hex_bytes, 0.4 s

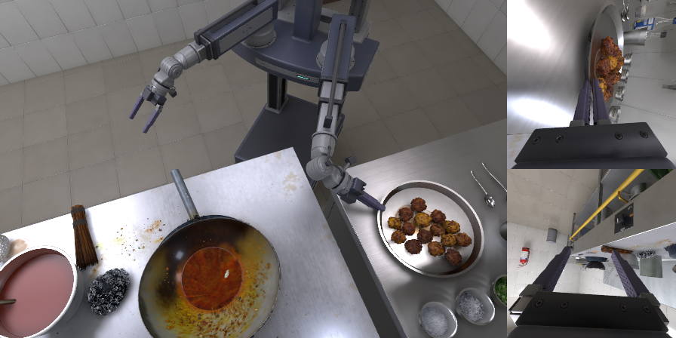R -468 991 759, -60 57 -56, 68 0 -73, 80. L 347 975 398, 80 50 -33, 47 -86 -19, 4. Camera 1903, -4 87 49, 100 4 0

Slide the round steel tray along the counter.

8008008008008008000007FF6C55E2800800800FFF
